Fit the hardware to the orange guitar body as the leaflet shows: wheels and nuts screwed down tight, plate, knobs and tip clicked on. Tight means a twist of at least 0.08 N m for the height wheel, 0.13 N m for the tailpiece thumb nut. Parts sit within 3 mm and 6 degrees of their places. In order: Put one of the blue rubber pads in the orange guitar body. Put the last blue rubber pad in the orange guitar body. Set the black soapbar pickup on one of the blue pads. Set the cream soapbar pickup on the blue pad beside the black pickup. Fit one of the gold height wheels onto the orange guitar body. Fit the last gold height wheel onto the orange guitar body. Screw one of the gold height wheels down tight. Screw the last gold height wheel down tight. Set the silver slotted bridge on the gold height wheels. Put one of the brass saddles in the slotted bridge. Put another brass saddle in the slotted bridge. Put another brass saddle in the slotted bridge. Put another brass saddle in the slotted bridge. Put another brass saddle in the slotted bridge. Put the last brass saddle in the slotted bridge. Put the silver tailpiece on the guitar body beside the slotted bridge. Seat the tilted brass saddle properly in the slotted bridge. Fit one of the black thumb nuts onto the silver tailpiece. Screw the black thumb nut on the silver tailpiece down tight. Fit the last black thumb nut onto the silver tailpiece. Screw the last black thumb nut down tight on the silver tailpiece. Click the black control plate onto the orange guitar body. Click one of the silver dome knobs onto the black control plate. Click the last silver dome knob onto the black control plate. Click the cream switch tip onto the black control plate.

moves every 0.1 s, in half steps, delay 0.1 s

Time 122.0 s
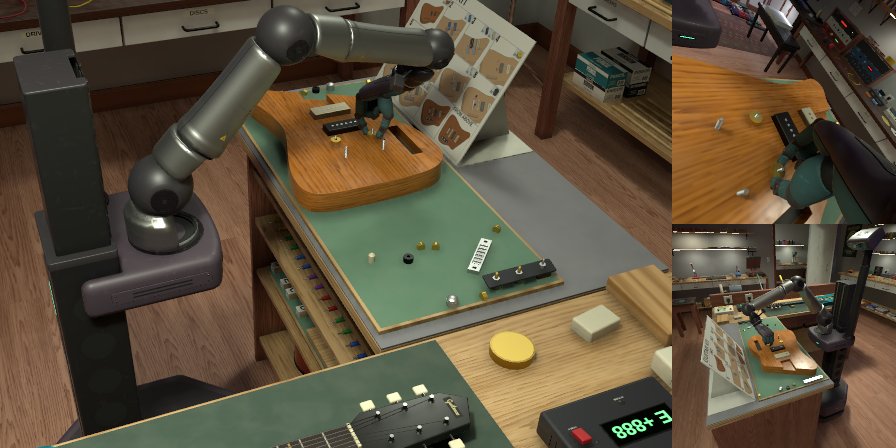C535 R523724651499600500417500555006t514531624i516561625m507543570r490541562l479540556e480648593

R500500496500632500500
R498500498502634500500t504510498i500492498m500500497r500501497l500500498
R498500496502634498500
R498500496502634498500m500500497r500501497l500501498
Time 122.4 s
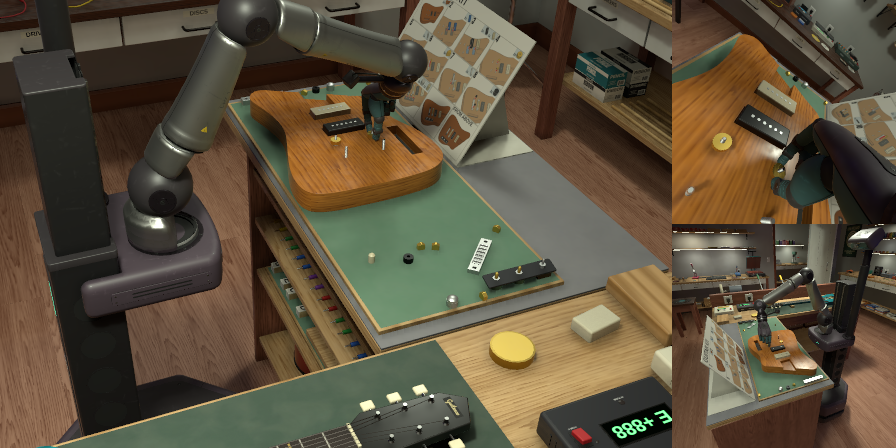C535 R523724651499600500478500598007t513530625i516561625m507544566r490541559l479540553e466637587

R498500496500624498500
R498500496500612498500t504510497m500501498r500501498l500501499
R498502498500600498500
R498502498500588498500
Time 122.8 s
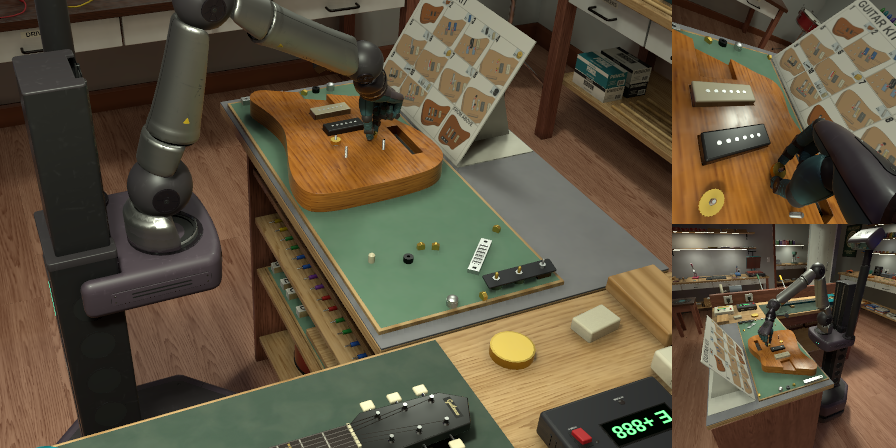C535 R523724651500600500547500588006t515531625i515562626m507544564r490542556l478541552e448630586

R496502498500580498500
R496502498500574498500
R496502498500572498500
R498502498498572498500
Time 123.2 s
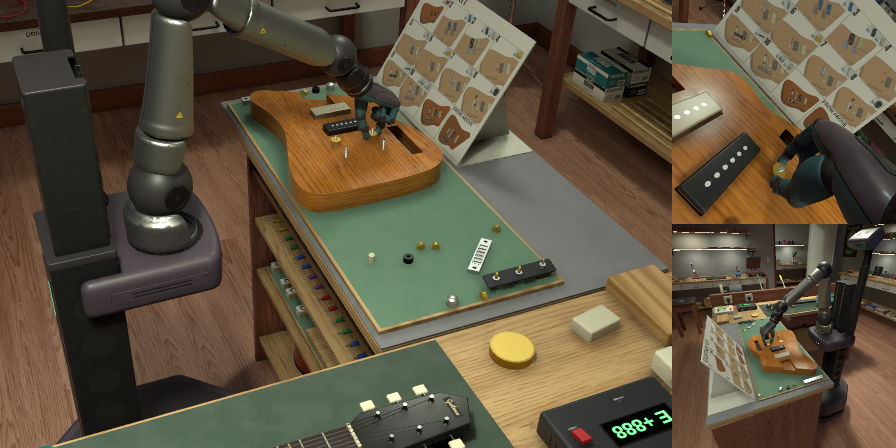C535 R523724651500600500582500557006t515532624i515562626m507545563r490542556l478541551e439628590

R498500498498576498500e459508565
R498500498498580498500
R498500500498594498500
R498500500498610498500
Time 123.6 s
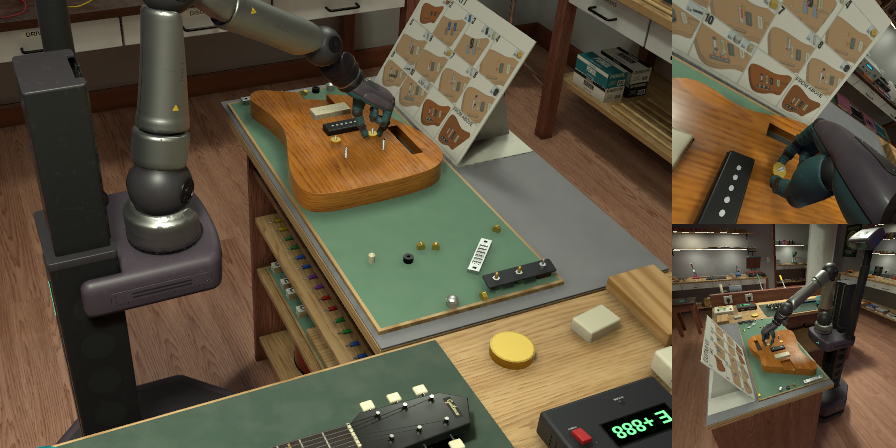C535 R523724650500600501599500516006t515532624i515562626m507545563r490542556l478541551e432629599

R498500500498624498500
R498498500498632498500
R498498500498634498500
R498498500498634500500
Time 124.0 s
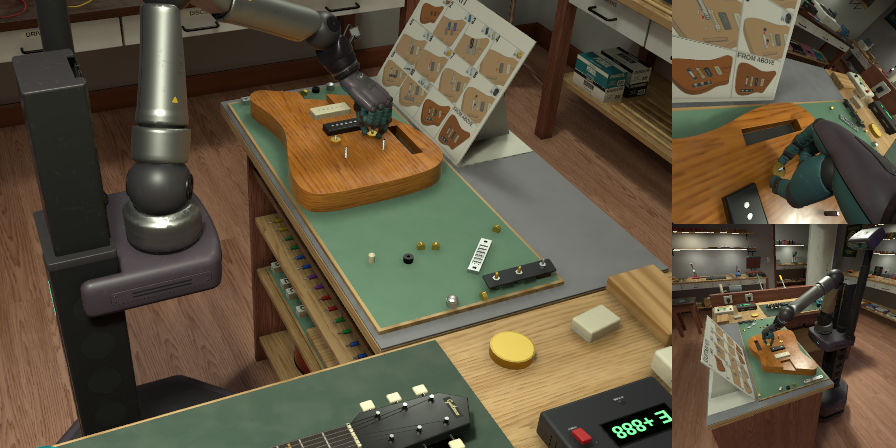C535 R523724650501600500585499448007t515531624i515562626m507545563r490542556l478541551e428635617

R498498500498634500500
R498498500498632500500
R498498502498602500500
R498498500498560502500
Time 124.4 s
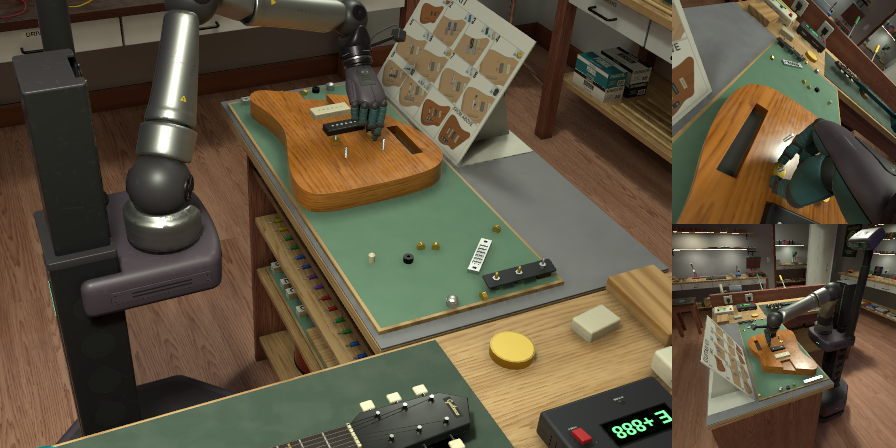C535 R523725650501600499524499403007t516531624i515562626m507545563r490542556l478541551e435649636

hold
hold
hold
R500496498502458500500t501508498
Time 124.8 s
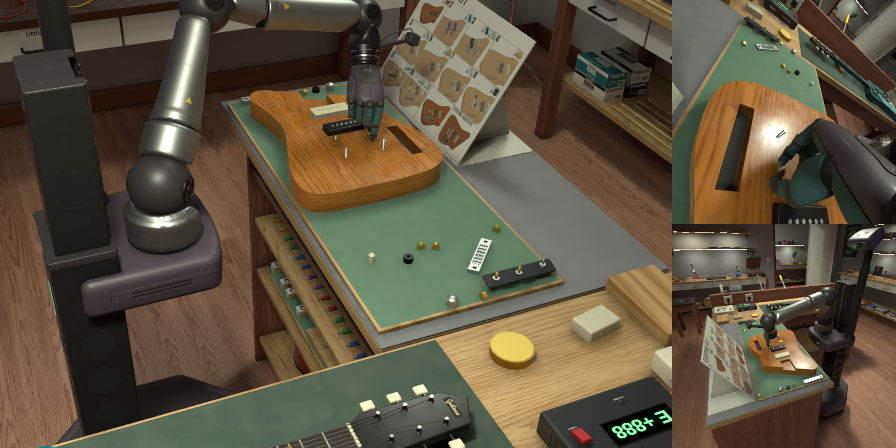C535 R522724651500600498507498400007t516532624i515562626m507545563r490542556l478541551e440654640

R500494498502414500500t500503499i500496499
R500494498500378500500t500499500i500501500
R500494498500368500500t500497500i500502500
R500496498500366500500t500496500i500504500
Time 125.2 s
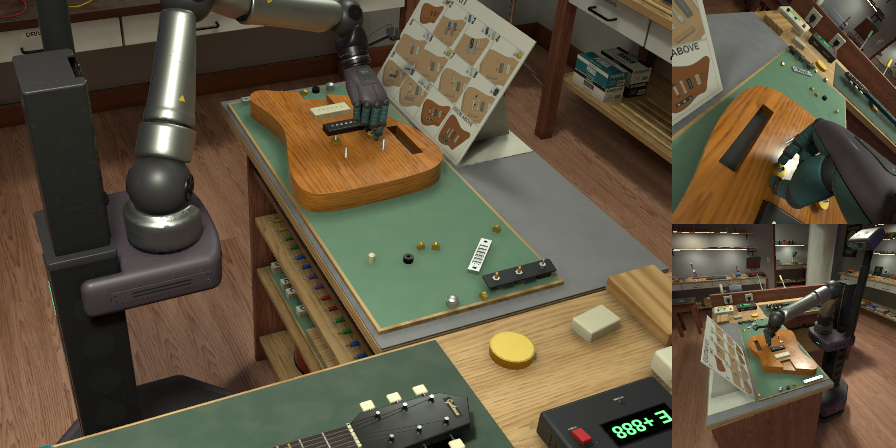C535 R523724651500600499552499414009t516530624i515564626m507545563r490542556l478541551e434647633

R498498498500366500500t500496500i500504500
R498500498500366500500t500498500m500500502r500499502l500499502
R496500498500368500500m500500506r500497503l500499504
R496500498500382500500t499500500m500498507r500499506l500499503
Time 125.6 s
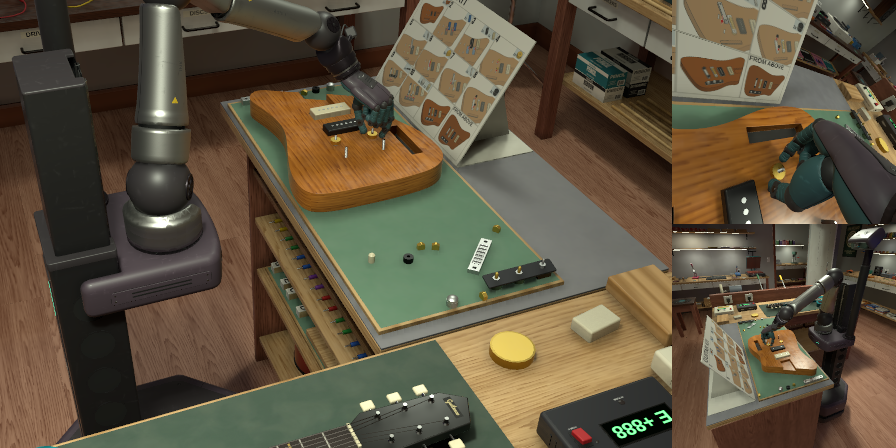C535 R523724651500600499597500476014t516527624i515568626m507544565r490542557l478541553e428634614

R498498498502400498500m499499506r500499504l501498503
R498498498502412500500i500499499m499499503r500499503l501498503
R500498496502420500500m500500502r500500502
R500498496502424500500m500501502r500500502
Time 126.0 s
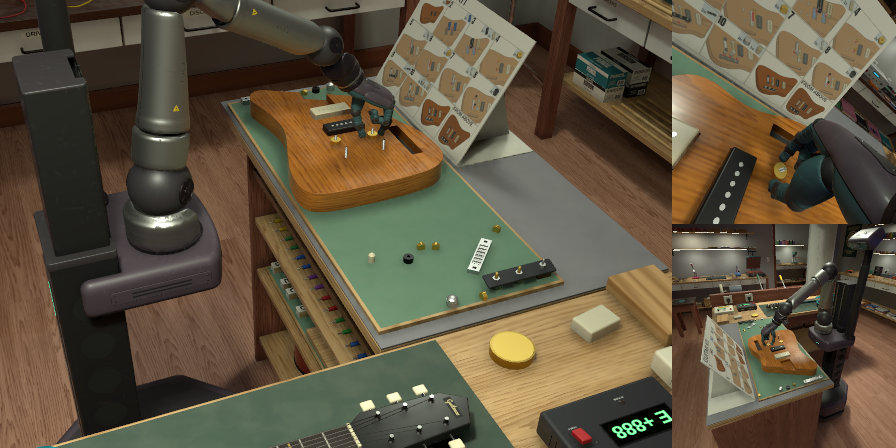C535 R522724651500600499594501534014t515526624i515568625m506543571r490539562l479538557e433629598

R500496496502426500500l500501501
R500496498502426500500r500500502
R500496498502422500500m500500501l500501501
R500496500504416500500l500500501
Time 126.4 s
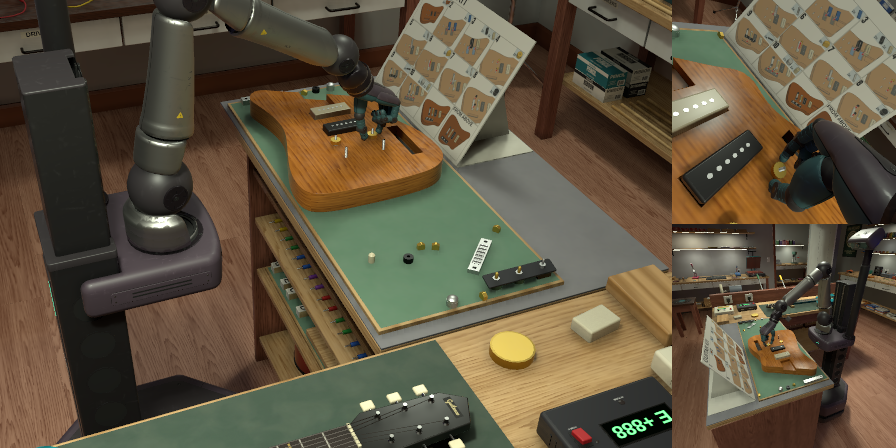C535 R522724650500600499571501571014t515526624i515567625m506544573r490540565l479539558e440628589

R500496500504406502500m500500501
R500498500502392502500r500500501
R500498500502380502500e597534501
R500498498502370502500
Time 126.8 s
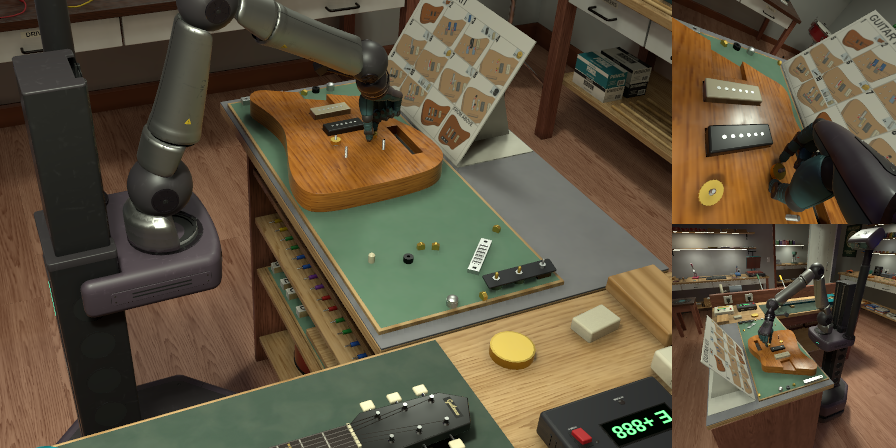C535 R523724651501600499522501598014t515526624i515567625m506543574r490540566l478539559e450630586

R500498498502366504500
R500500496500366504500
R500502496500366504500
R498504496498366502500
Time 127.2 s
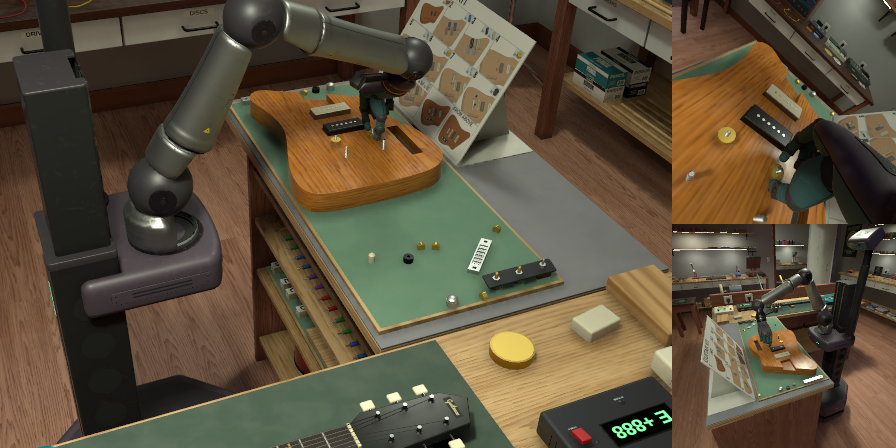C535 R523724651501600500448500585014t515526624i515567625m506543574r490540566l478539559e468638587

R498504496498376502500
R498502496498414502500
hold
R498500496498486502500
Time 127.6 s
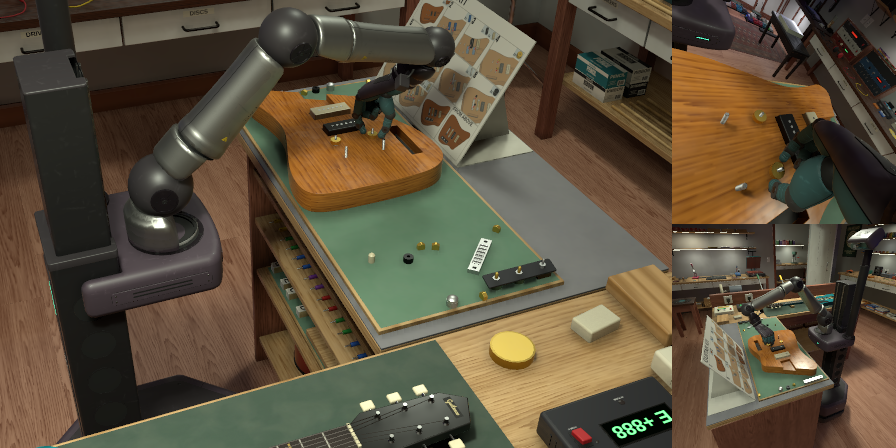C535 R523724651500600501407500537014t515526624i515567625m506543574r490540566l478539559e481649593

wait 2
R500500498
hold
Rt500505500i500496500
hold
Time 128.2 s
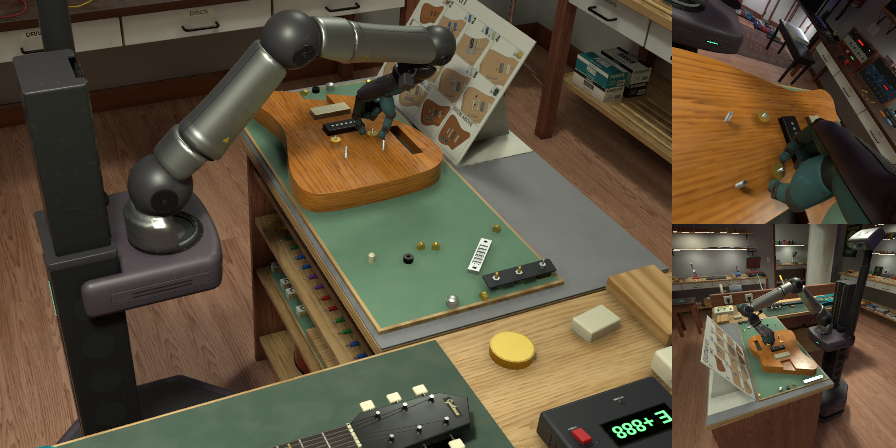C535 R523724651499600500406499534014t515527624i515567625m506543574r490540566l478539559e482650595

Rt500505500i500496500
Rt500505500i500496500
Rt500501500i500496500
Rt500504499i500498499
Rt501508498i501494498m500500498r500501498l501501498
Rt501510497i501493498m500500497r500500497
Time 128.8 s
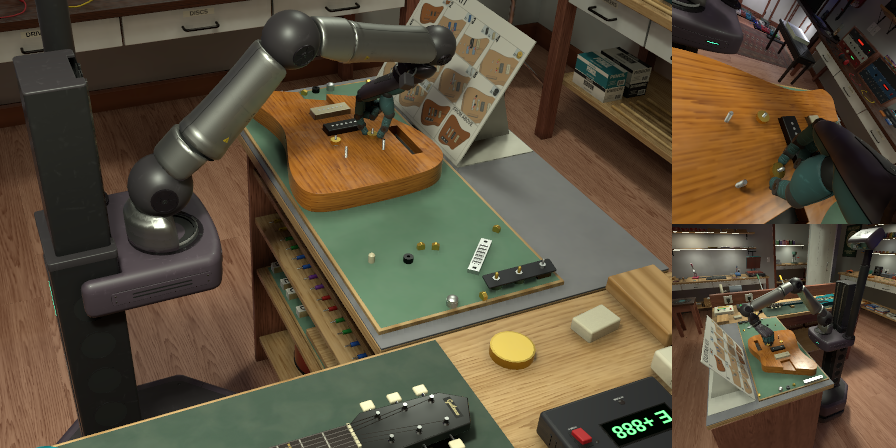C535 R523724651499600500406499534008t515530625i515563625m506544574r490540566l479539559e482650595

R498500498500510500500t500510497i501492498m500500497l501500497
R498500498500546500500m500500497r500500497l500500498e476474485
R498500498500588500500m500500497r500500497l500500498
R498500496500618500500t501509498m500500497r500500497l500500498
R498500496502630500500
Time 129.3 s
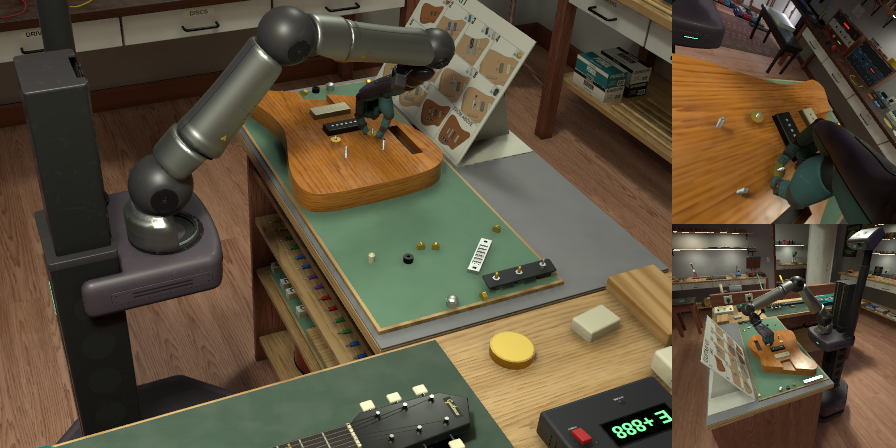C535 R523724651499600500415500553007t513531624i515561625m507544570r491540562l479540555e479646592

R498500496502634498500t505509498i501494498m500500497r499500497l500501498
R498500498500634498500
R498500496500634498500m500500497r500501498l500501498
R498500496502632500500
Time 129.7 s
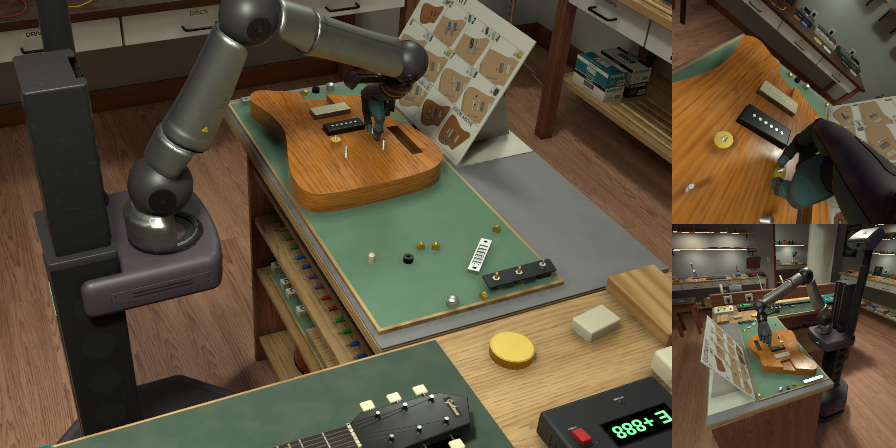C535 R523724651500600500476500597007t512531624i516561625m507544566r490540559l479541553e464635586

R498500496502620498500m500501497r500501499l500501498
R498500498502606498500
R498500498500594498500
R498500498500586498500t505509498r500501499
